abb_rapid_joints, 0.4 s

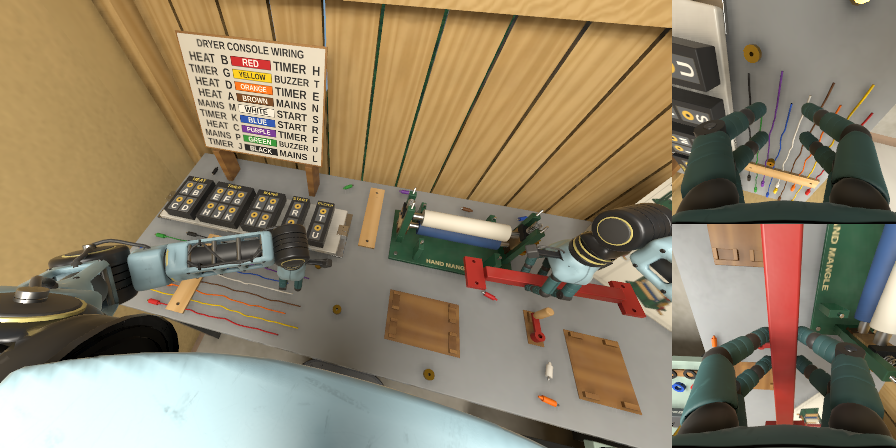R joints 30 69 -41 103 70 -86 23, 429 -373 1003, -1 0 -100, 100 6 -1, 21, tips 19 -19 130, 19 18 131, -19 19 130, -19 -19 130. L joints 26 47 -66 118 31 -91 75, 351 193 909, 13 17 -98, -97 -18 -17, 35, tips 18 26 131, 19 -26 131, -19 -26 131, -19 26 131. Torso joints 860. Base. Camera 120 16 1549, 53 13 -84, 24 -97 0
T_ROB_R: MoveAbsJ [30.0,68.7,-41.4,103.3,69.9,-85.6,23.3], vmax, fine, tool0;
T_ROB_R: g_MoveTo 21.2;
T_ROB_R: Set_thumb [18.6,-18.9,130.0];
T_ROB_R: Set_index [18.6,18.4,130.9];
T_ROB_R: Set_middle [-18.6,18.6,130.4];
T_ROB_R: Set_ring [-18.6,-18.9,130.4];
T_ROB_L: MoveAbsJ [26.0,46.9,-66.0,118.2,30.7,-90.9,75.4], vmax, fine, tool0;
T_ROB_L: g_MoveTo 35.4;
T_ROB_L: Set_thumb [18.5,25.6,130.6];
T_ROB_L: Set_index [18.6,-26.0,131.0];
T_ROB_L: Set_middle [-18.6,-25.9,130.8];
T_ROB_L: Set_ring [-18.6,26.1,130.6];
Set_torso [860.2];
Set_base [0.0,0.0,0.0];

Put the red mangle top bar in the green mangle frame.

T_ROB_R: MoveAbsJ [48.6,44.3,-46.1,87.0,60.2,-99.2,27.3], vmax, fine, tool0;
T_ROB_R: g_MoveTo 6.5;
T_ROB_R: Set_thumb [18.6,5.1,120.0];
T_ROB_R: Set_index [18.6,-19.3,108.3];
T_ROB_R: Set_middle [-18.6,-17.4,108.4];
T_ROB_R: Set_ring [-18.6,17.1,108.4];
T_ROB_L: MoveAbsJ [24.7,35.9,-55.7,100.7,37.7,-88.1,98.0], vmax, fine, tool0;
T_ROB_L: g_MoveTo 35.2;
T_ROB_L: Set_index [18.6,-25.7,130.9];
T_ROB_L: Set_middle [-18.6,-25.9,130.7];
Set_base [0.1,-0.1,0.0];
